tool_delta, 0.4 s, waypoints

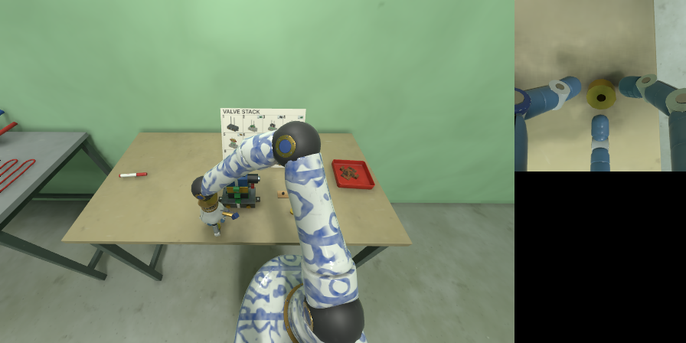R -165 705 340, -1 100 0, -70 0 -72, 40, tips 0 -28 146, 24 14 146, -24 14 146. Base. Head 0 48. Camera 731, 0 74 67, 100 0 0

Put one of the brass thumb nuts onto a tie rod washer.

R500500505500500500496t500503500i497499500m503499500 B500500500
